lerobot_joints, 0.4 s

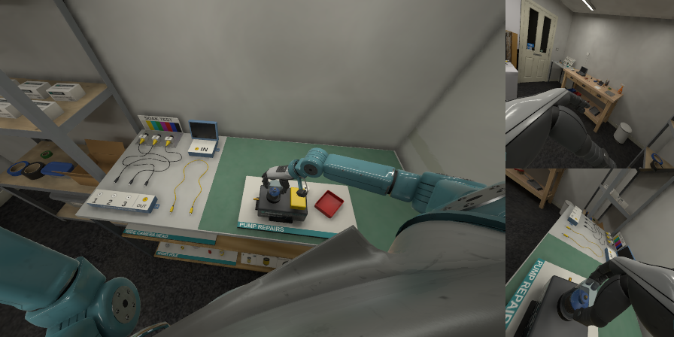R joints 13 54 -39 101 53 -41 -5, 405 -285 964, -1 -1 -100, 82 57 -1, 48, tips 14 16 124, 21 78 125, 4 79 125. L joints 31 -9 4 137 114 99 -100, 408 408 1358, 79 38 -48, 43 -90 0, 96, tips 15 12 123, 21 -106 124, 4 -106 125. Torso joints 521. Base. Head -26 51. Camera 87 -34 1572, 57 -28 -78, -44 -90 0
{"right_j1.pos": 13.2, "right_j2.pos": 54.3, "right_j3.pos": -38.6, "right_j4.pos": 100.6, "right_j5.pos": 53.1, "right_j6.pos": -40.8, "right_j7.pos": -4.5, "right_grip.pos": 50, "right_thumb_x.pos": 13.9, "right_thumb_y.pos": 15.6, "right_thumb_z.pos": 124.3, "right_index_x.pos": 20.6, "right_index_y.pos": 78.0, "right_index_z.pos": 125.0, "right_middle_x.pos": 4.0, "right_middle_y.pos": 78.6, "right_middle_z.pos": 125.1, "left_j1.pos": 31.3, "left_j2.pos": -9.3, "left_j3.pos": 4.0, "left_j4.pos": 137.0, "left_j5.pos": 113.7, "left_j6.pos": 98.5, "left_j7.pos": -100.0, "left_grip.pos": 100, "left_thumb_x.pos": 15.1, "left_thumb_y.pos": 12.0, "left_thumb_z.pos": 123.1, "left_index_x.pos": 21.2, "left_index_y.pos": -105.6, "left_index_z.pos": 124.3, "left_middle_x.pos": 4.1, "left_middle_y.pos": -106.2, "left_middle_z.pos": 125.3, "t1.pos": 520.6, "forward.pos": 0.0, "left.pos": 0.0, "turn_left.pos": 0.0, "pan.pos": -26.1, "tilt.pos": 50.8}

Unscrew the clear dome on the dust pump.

{"right_j1.pos": 30.3, "right_j2.pos": 51.9, "right_j3.pos": -49.8, "right_j4.pos": 81.8, "right_j5.pos": 94.9, "right_j6.pos": -55.8, "right_j7.pos": -70.9, "right_grip.pos": 34, "right_thumb_x.pos": 18.7, "right_thumb_y.pos": 54.8, "right_thumb_z.pos": 112.2, "right_index_x.pos": 20.0, "right_index_y.pos": 52.0, "right_index_z.pos": 118.3, "right_middle_x.pos": 4.9, "right_middle_y.pos": 64.0, "right_middle_z.pos": 121.3, "left_j1.pos": 31.5, "left_j2.pos": -9.3, "left_j3.pos": 4.0, "left_j4.pos": 136.9, "left_j5.pos": 113.6, "left_j6.pos": 98.6, "left_j7.pos": -100.1, "left_grip.pos": 100, "left_thumb_x.pos": 15.1, "left_thumb_y.pos": 11.9, "left_thumb_z.pos": 123.1, "left_index_x.pos": 21.2, "left_index_y.pos": -105.6, "left_index_z.pos": 124.3, "left_middle_x.pos": 4.1, "left_middle_y.pos": -106.1, "left_middle_z.pos": 125.3, "t1.pos": 520.1, "forward.pos": 0.0, "left.pos": 0.1, "turn_left.pos": 0.0, "pan.pos": -26.0, "tilt.pos": 50.8}
